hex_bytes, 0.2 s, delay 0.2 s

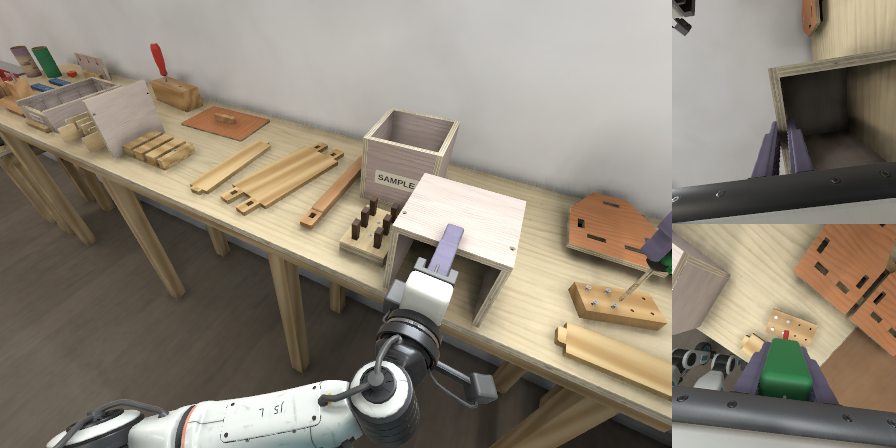R 466 328 300, 0 100 0, 100 0 0, 42. L 174 345 338, 49 0 87, 0 100 0, 12. Base. Head 0 43. Camera 496, 0 68 73, 100 0 0

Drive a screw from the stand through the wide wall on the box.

7FE7FF832800800800C0E800800800800800800FFF800800800800800
